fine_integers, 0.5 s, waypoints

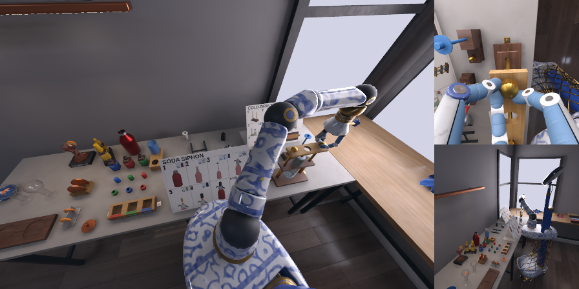R 134 -561 277, 0 0 -100, -61 80 0, 16, tips 0 -16 145, -2 18 141, -9 -11 139. Base. Camera 8 110 789, 56 -35 -75, -53 -85 0
13363,-56072,27652,-10049,29760,-64,1633,0,-1582,14524,-206,1821,14050,-923,-1097,13855,0,0,0

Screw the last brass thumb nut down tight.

13060,-56126,27641,-5921,30859,-8,71,0,-838,14243,207,126,13991,-259,147,14037,-8,11,0
